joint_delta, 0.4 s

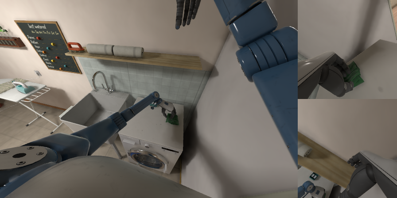R joints 103 -5 -44 58 40 -111 43, 827 103 817, 0 0 -100, 100 0 0, 136, tips 21 -16 175, 30 148 177, 6 149 178, -18 150 173, -40 147 146. L joints 44 15 -40 54 83 -69 -77, 816 59 52, 1 -19 -98, -7 98 -19, 29, tips 21 -42 176, 30 -92 178, 6 -91 178, -18 -93 173, -39 -95 155. Torso joints 598. Camera 140 31 869, 70 25 -67, 34 -94 0

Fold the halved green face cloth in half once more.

R500500500501500499501500 L504484502456501507467499t500500500i500500500m500500500r500501500l500500500
